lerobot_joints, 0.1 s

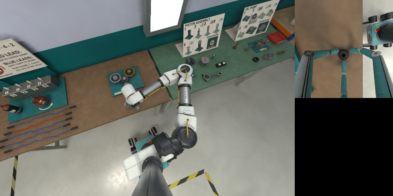R joints 95 37 -97 135 84 -85 -41, 428 -47 14, 0 1 -100, -75 66 0, 36, tips 0 -24 199, 21 12 199, -21 12 199. Torso joints 280. Base. Camera 111 -30 959, 32 -15 -93, -43 -90 0
{"j1.pos": 94.6, "j2.pos": 37.2, "j3.pos": -96.9, "j4.pos": 134.6, "j5.pos": 84.0, "j6.pos": -85.2, "j7.pos": -40.9, "grip.pos": 20, "thumb_x.pos": 0.0, "thumb_y.pos": -24.0, "thumb_z.pos": 199.2, "index_x.pos": 20.9, "index_y.pos": 12.0, "index_z.pos": 199.2, "middle_x.pos": -21.1, "middle_y.pos": 12.4, "middle_z.pos": 199.5, "t1.pos": 280.2, "forward.pos": 0.0, "left.pos": 0.0, "turn_left.pos": 0.0}

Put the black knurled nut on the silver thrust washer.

{"j1.pos": 94.6, "j2.pos": 37.2, "j3.pos": -96.9, "j4.pos": 134.6, "j5.pos": 84.0, "j6.pos": -85.2, "j7.pos": -40.9, "grip.pos": 18, "thumb_x.pos": 0.0, "thumb_y.pos": -21.9, "thumb_z.pos": 199.2, "index_x.pos": 17.5, "index_y.pos": 9.5, "index_z.pos": 198.2, "middle_x.pos": -17.1, "middle_y.pos": 9.9, "middle_z.pos": 198.5, "t1.pos": 280.2, "forward.pos": 0.0, "left.pos": 0.0, "turn_left.pos": 0.0}
